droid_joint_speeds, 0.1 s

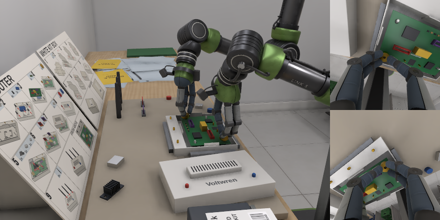R joints -12 2 109 28 -85 136, 485 -82 69, -2 -2 -100, -49 -87 3, 8, tips 0 -14 145, 12 10 145, -12 12 147. L joints -15 -8 120 33 -91 125, 405 76 69, 0 3 -100, 24 -97 -3, 8, tips 0 13 145, 12 -13 147, -12 -12 147. Torso joints 595. Base. Camera 643 804 435, -10 -92 -38, -99 11 -1

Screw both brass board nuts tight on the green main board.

[0.01, 0.03, 0.06, -0.02, -0.07, 0.09, 0.93, 0.000, 0.000, 0.000, 0.000, 0.000, 0.000, 0.000, 0.000, 0.000, -0.01, 0.02, 0.06, 0.02, -0.09, -0.01, 0.93, 0.000, 0.000, 0.000, 0.000, 0.000, 0.000, 0.000, 0.000, 0.000, 0.000, 0.000, 0.000, 0.00]
